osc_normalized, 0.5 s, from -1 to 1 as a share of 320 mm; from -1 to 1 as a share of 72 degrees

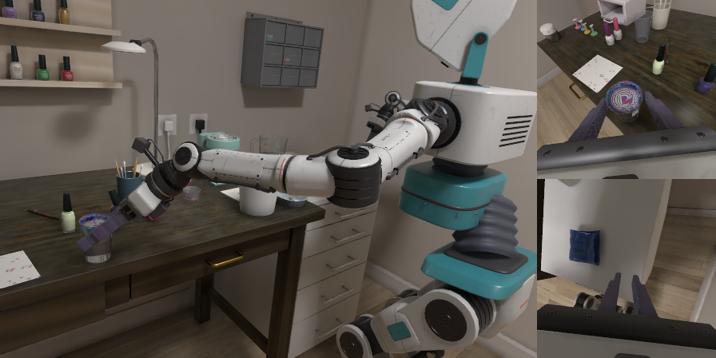R 530 -291 62, 9 33 -94, 4 -94 -33, 24. L 374 818 56, 49 56 -67, 75 -66 0, 79. Camera -371 1031 438, 71 -63 -31, -64 -76 10

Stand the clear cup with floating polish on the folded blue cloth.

[0.000, 0.000, 0.000, 0.000, 0.000, 0.000, 0.62, 0.000, 0.000, 0.000, 0.000, 0.000, 0.000, -0.14]
